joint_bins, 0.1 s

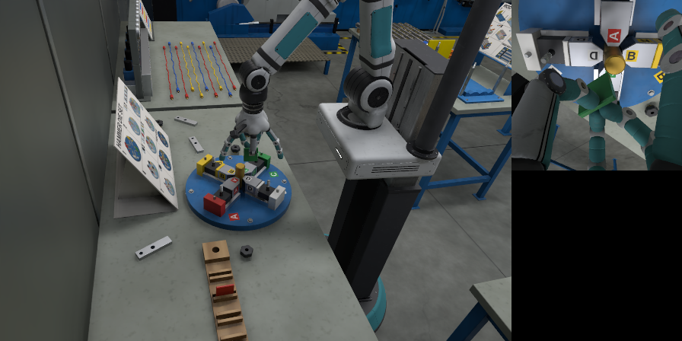R joints -8 7 134 -2 42 102, 416 44 174, -4 -3 -100, -5 -100 3, 5, tips 0 -10 132, 90 -29 144, 6 9 132, -6 9 133, -89 -29 145. Torso joints 748. Base. Camera 602 956 835, -17 -76 -62, -98 16 8

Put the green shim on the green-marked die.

137 126 132 126 125 154 0 128 128 128 128 128 128 128 128 128 128 128 128 128 128 128 128 128 128 128
